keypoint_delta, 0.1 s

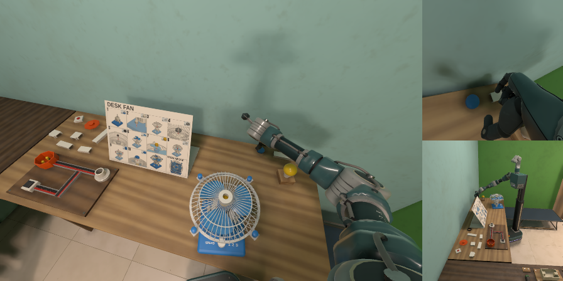R 259 637 522, 0 100 7, 86 -4 51, 32, tips 16 14 108, 16 79 109, 7 44 74, -10 40 66, -21 39 59. Base. Camera 722, 0 75 66, 100 0 0

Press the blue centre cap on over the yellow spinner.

R506529522496499491502502479t500501500i500500500m500500500r500500499l500500500 B500500500
